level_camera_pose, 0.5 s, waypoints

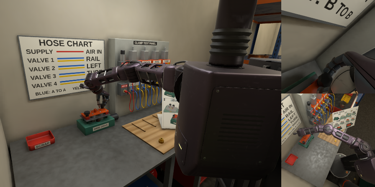R -226 374 923, 0 100 0, 41 0 91, 30, tips 13 18 105, 20 60 105, 6 61 105, -8 34 55, -18 33 50. Base. Camera 497, 1 30 95, 100 -4 0
R443594481500600500541500591030t500500500i500500500m500500500r500500500l500500500 B500500500

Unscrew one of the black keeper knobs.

R444594481500600500521500598011t500509499i500495500m500495499r500500499l501500499
